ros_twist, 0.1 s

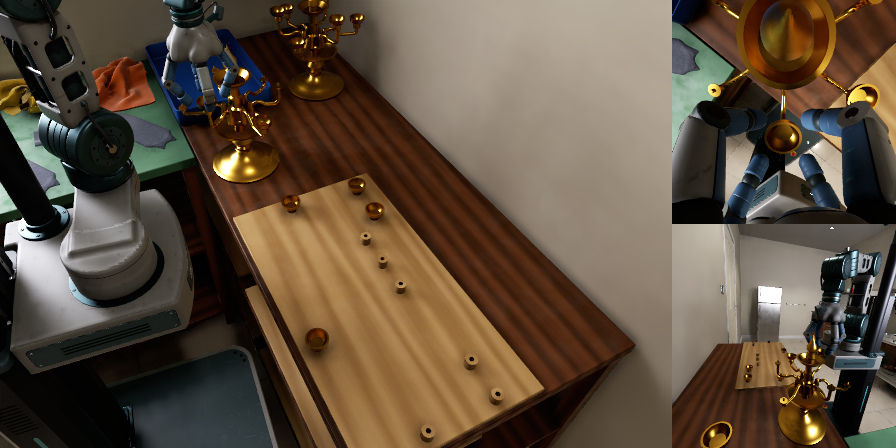R 291 331 260, 1 1 -100, 3 -100 -1, 58, tips 0 -39 157, 38 0 157, 0 38 157, -38 0 157. Base. Camera 223 -656 853, 24 65 -72, 94 -35 -1

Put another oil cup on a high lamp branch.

twist: {linear: {x: 0.027, y: -0.143, z: 0.054}, angular: {x: -0.07, y: 0.02, z: -0.31}}
gripper: {position: 0.058}
thumb: {thumb_x: 0.000, thumb_y: 0.000, thumb_z: 0.000}
index: {index_x: 0.000, index_y: 0.000, index_z: 0.000}
middle: {middle_x: 0.000, middle_y: 0.000, middle_z: 0.000}
ring: {ring_x: 0.000, ring_y: 0.000, ring_z: 0.000}
cmd_vel: {linear: {x: 0.000, y: 0.000}, angular: {z: 0.00}}
